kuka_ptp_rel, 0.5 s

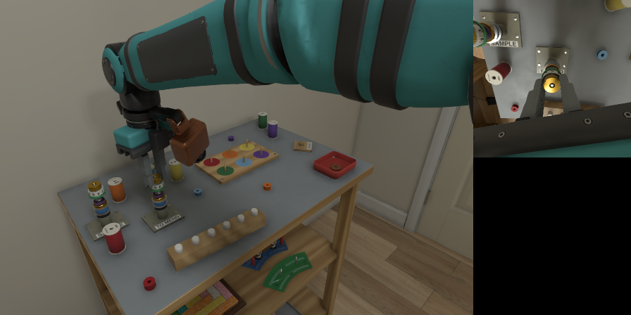R joints 0 5 99 0 76 165, 700 0 114, 0 0 -100, 25 -97 0, 23. Camera 183 214 456, 66 -56 -50, -66 -75 -3

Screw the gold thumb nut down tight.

PTP_REL {A1 -0.10, A2 -0.10, A3 0.13, A4 -0.30, A5 -0.30, A6 0.47}
GRIP(34.2)
